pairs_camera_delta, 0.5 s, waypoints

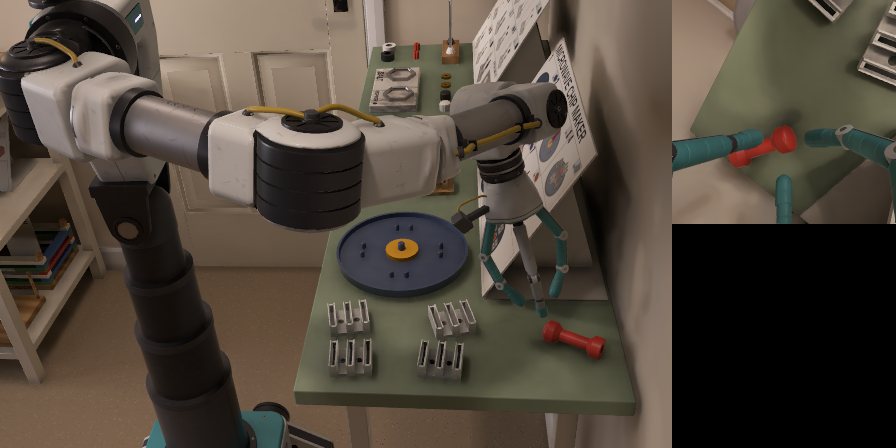R 291 108 1107, 33 86 38, 6 -42 90, 42, tips 0 -28 200, 23 13 199, -24 14 199. Base. Camera 1680, -9 -82 -57

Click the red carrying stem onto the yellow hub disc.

position x=+24 y=+13 z=-2 rotation rx=-0.2 ry=+4.6 rz=-0.6 grip=+1 thumb thumb_x=+0 thumb_y=+0 thumb_z=+0 index index_x=+0 index_y=+0 index_z=+0 middle middle_x=+0 middle_y=+0 middle_z=+0 | base forward=+0 left=+0 turn_left=+0.0
